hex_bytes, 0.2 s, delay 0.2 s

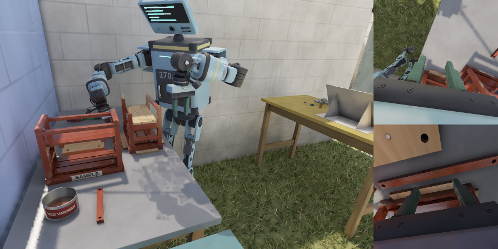R -419 514 1173, 24 96 10, -38 0 93, 70. L -15 297 873, 1 100 0, -83 1 -55, 42. Base. Camera 1402, 1 37 93, 100 -4 0

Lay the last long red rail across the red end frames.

80C8008478008008005E38008008008008008009E7800800800
